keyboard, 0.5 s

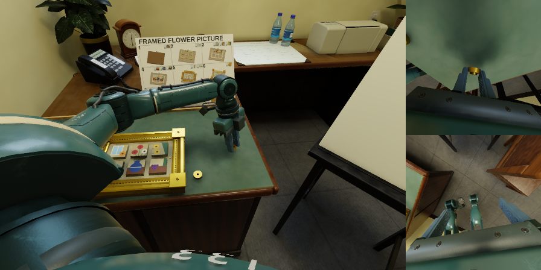R 355 226 79, 0 100 0, 80 0 -61, 110. L 104 475 457, 21 96 -18, 64 1 77, 25. Base. Head 37 43. Camera 1272, 0 68 73, 100 0 0

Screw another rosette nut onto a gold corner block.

L> d5 f4 s4 i22 j26 x24
